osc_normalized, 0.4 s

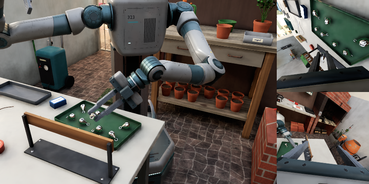R 475 -533 453, 89 17 -42, 33 -88 34, 128. L 590 -306 92, 3 -81 -58, 27 57 -78, 23. Camera 1286 -350 558, -84 24 -48, 27 96 2

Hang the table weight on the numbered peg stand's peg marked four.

[0.000, 0.000, 0.000, 0.000, 0.000, 0.000, -1.00, 0.136, -0.090, -0.005, 0.065, -0.433, 0.033, 0.99]
